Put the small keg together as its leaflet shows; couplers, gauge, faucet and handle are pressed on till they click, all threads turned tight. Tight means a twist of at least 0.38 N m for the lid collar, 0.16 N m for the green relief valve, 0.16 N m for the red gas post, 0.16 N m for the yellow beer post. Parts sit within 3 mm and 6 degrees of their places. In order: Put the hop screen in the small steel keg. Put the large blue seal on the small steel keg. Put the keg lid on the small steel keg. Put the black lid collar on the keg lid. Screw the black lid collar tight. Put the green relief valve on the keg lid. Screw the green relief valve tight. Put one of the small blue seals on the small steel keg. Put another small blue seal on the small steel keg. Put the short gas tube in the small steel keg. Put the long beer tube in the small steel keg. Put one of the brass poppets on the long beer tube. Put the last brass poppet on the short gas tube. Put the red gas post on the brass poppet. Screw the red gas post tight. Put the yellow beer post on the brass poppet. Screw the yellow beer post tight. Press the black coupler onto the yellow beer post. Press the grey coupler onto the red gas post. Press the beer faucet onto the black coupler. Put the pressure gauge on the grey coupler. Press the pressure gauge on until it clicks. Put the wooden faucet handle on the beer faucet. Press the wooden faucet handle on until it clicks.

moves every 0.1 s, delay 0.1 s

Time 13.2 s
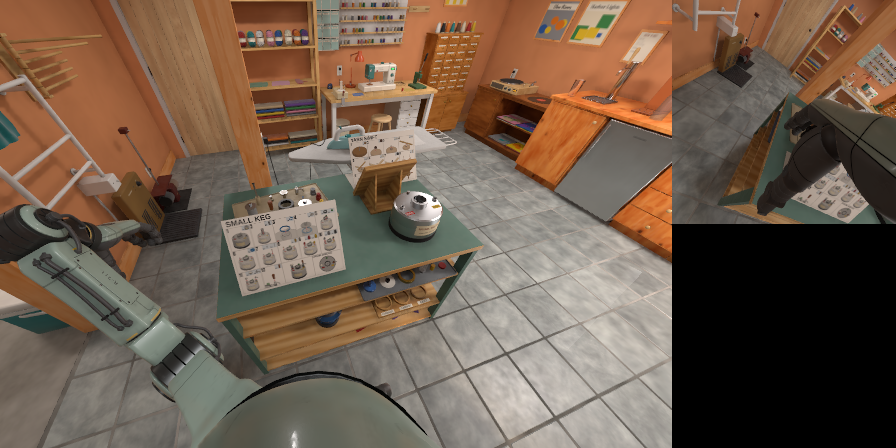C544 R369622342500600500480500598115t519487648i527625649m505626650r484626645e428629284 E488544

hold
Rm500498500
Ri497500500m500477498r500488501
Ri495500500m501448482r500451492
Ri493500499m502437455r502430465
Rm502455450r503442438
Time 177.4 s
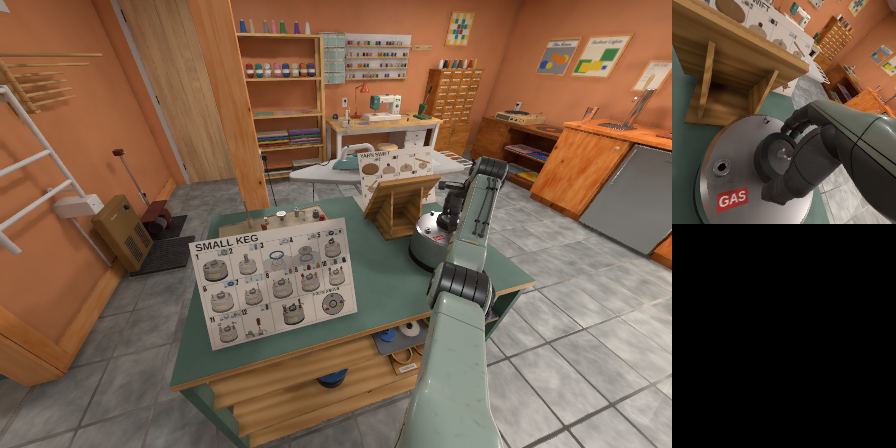C536 R604617421500600500527500596091t519501649i531611650m508611650r487548579e560592322 E557536

R500500500501495501500
hold
R500499500500500500500
hold
Rt500502500i500499500m500498500
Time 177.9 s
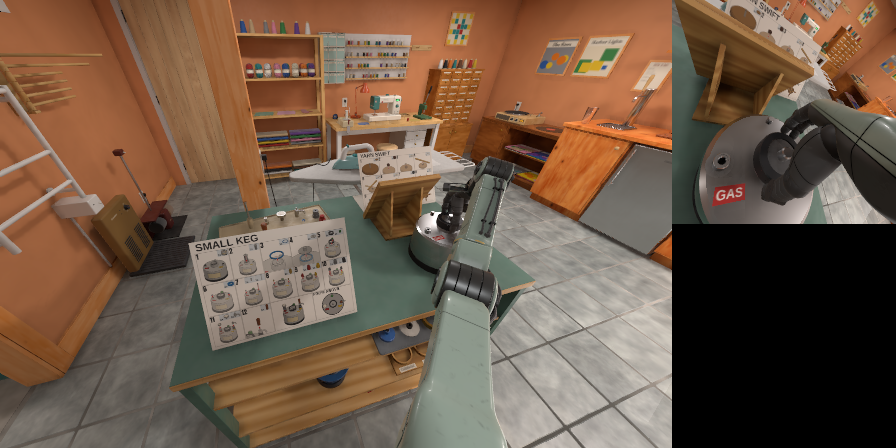C536 R604617422500600500521500598091t519501649i531611650m508611650r487548579e562591321 E557536

Rt500505500i500496500m500495500
Ri500496500m500495500
Rt500499500i500496500m500495500
Rt500499500i500496500m500495500
Ri500496500m500495500
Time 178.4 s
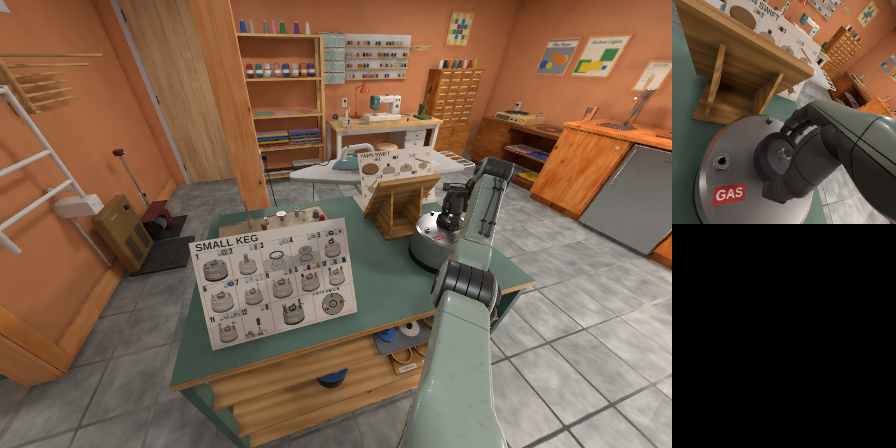C536 R604617422500600500521500598084t519503649i531606650m508606650r487548579e562591322 E557536

Ri500496500m500495500
Ri500496500m500501500
Rt500504500i500499500m500499500
Rt500513501i500496500m500494499r500500498
Rt501521500i499492499m500489498r500500496
Rt501523500i499489500m500488499
Rt501523499i499488499m500487498r500500497
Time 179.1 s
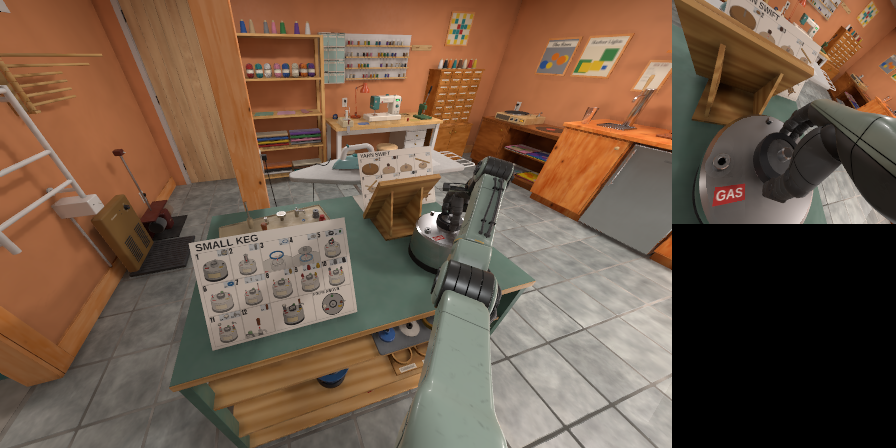C536 R604617422500600500521500598079t520505649i531602650m508603650r487549577e562591322 E557536

Rr500500497
Rr500500497
Rr500501497
Ri499489500r500501497
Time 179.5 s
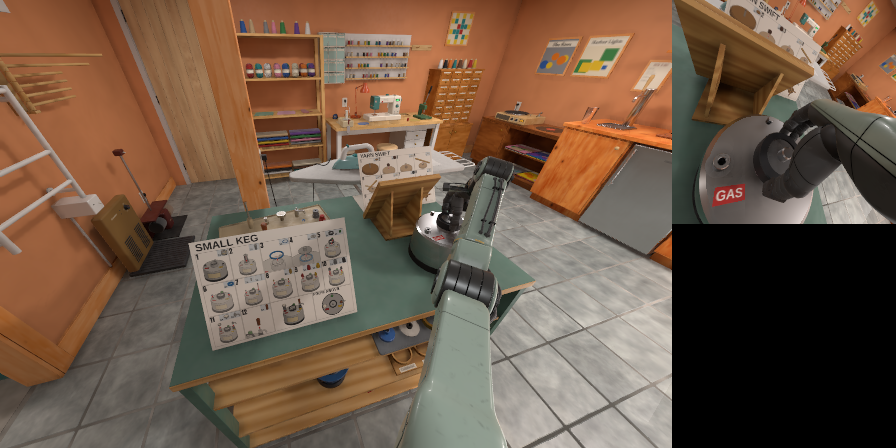C536 R604617422500600500521500598078t520505649i531601650m508602650r487549573e562591322 E557536

R500500499500501500500
R500500499500508500500r500501497
R500500499500515500500
R500500500500517500500
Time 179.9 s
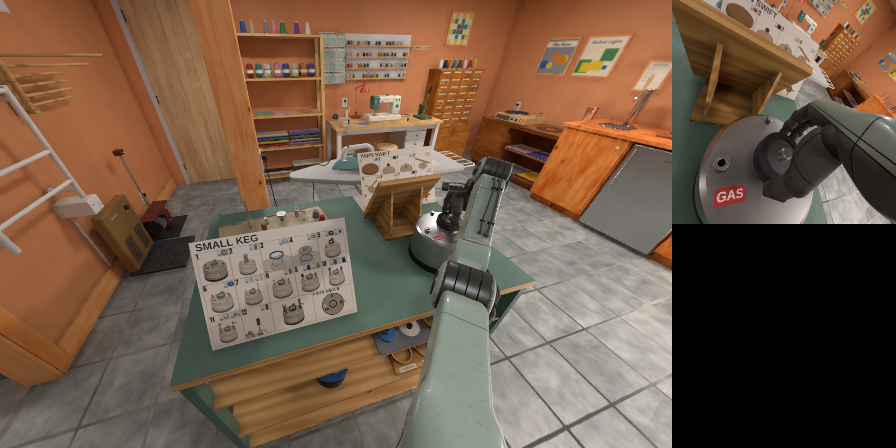C536 R604617422500600500526500596078t519505649i531602650m508602650r487550570e561592322 E557536

R500500500500516500500r500502499
R500500499500515500500
R500500499499513500500
R500500499499508499500
